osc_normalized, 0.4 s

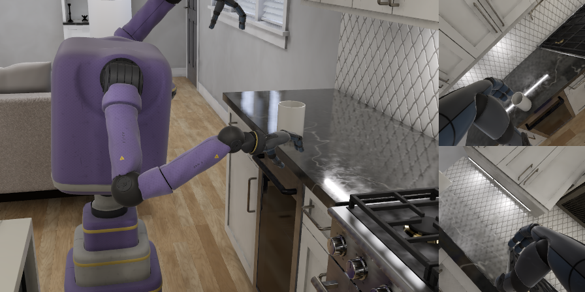R 497 -434 286, 63 9 -77, 76 13 63, 53, tips 17 6 106, 26 75 107, 7 75 107. L 413 -25 599, 0 0 -100, -100 0 0, 83, tips 17 11 104, 26 -92 107, 7 -92 107. Camera -6 -1653 777, 23 91 -34, 97 -23 2

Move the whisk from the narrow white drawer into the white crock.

[0.098, 0.089, -0.493, 0.033, -0.308, -0.055, -0.30, 0.000, 0.000, 0.000, 0.000, 0.000, 0.000, 0.000, 0.000, 0.000, 0.000, 0.000, 0.000, 0.000, 0.000, 0.000, -1.00, 0.000, 0.000, 0.000, 0.000, 0.000, 0.000, 0.000, 0.000, 0.000]
